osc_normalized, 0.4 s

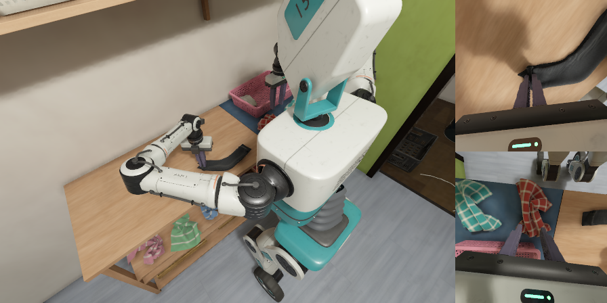R 391 -275 151, 0 0 -100, 12 99 0, 45. L 455 167 16, 1 0 -100, -73 -68 0, 6. Base. Camera -118 419 773, 54 -38 -75, -66 -75 -9

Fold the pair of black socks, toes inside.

[0.000, 0.000, 0.000, 0.000, 0.000, 0.000, 0.29, -0.042, -0.063, 0.170, 0.156, -0.156, 0.038, 0.92, 0.000, 0.000, 0.000]
